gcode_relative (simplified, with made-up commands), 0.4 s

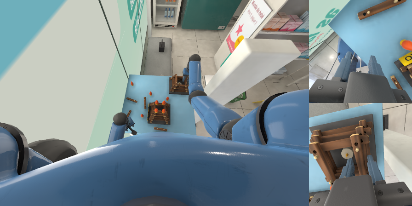R 629 -349 107, 0 0 -100, -17 -99 0, 33. L 265 161 84, 0 0 -100, 50 -86 0, 42. Base. Camera 90 -7 860, 41 -5 -91, -11 -99 0

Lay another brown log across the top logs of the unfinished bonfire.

T1 G91 G1 X-16.3 Y51.1 Z33.6 A0.0 B-0.2 C1.4 S33.0
